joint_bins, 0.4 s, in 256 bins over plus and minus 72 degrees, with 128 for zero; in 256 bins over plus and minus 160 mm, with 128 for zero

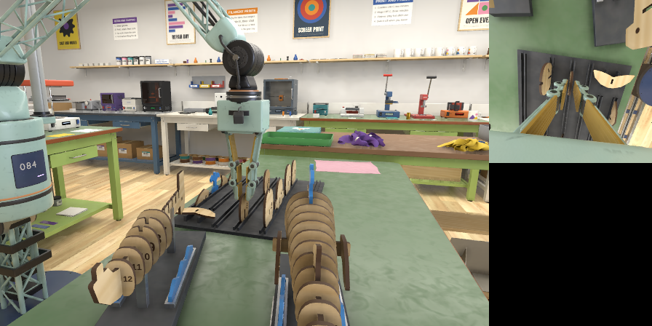R joints 3 57 81 0 42 87, 946 -48 97, 0 0 -100, -100 0 0, 18. Torso joints 150. Camera 1202 -857 363, -29 93 -22, 95 30 0

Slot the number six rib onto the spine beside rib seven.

128 128 128 128 128 128 0 128
